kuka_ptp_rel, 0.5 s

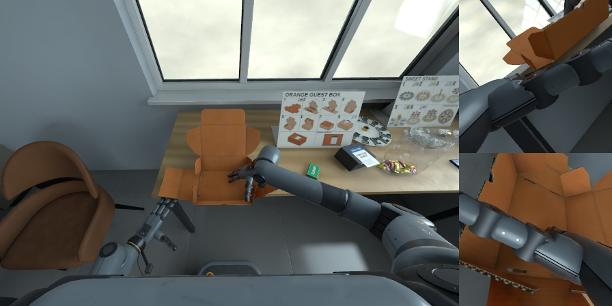R joints 28 45 -55 111 48 -68 -3, 463 -100 800, -12 -28 -95, 42 85 -30, 96, tips 124 2 32, 33 142 98, 6 158 95, -22 145 96. L joints -43 17 4 113 103 -30 -92, 341 271 725, 51 -21 -83, -77 31 -55, 96, tips 124 -1 32, 33 -142 97, 6 -152 102, -22 -147 95. Torso joints 690. Base. Head -1 50. Camera 125 -1 1441, 64 -1 -77, -1 -100 0

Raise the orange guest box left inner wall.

R: PTP_REL {A1 0.00, A2 0.11, A3 0.08, A4 0.14, A5 0.09, A6 -0.06, A7 0.00}
R: SET_index({index_x 0.6, index_y 3.3, index_z -3.7})
R: SET_middle({middle_x 0.0, middle_y -4.3, middle_z 3.8})
R: SET_ring({ring_x 0.3, ring_y -1.0, ring_z 2.4})
L: PTP_REL {A1 10.47, A2 19.80, A3 -3.32, A4 6.08, A5 -5.94, A6 -9.41, A7 19.33}
L: SET_index({index_x 0.4, index_y -3.8, index_z -5.0})
SET_torso({t1 -0.9})
SET_base({forward 0.1, left 0.0, turn_left 0.05})
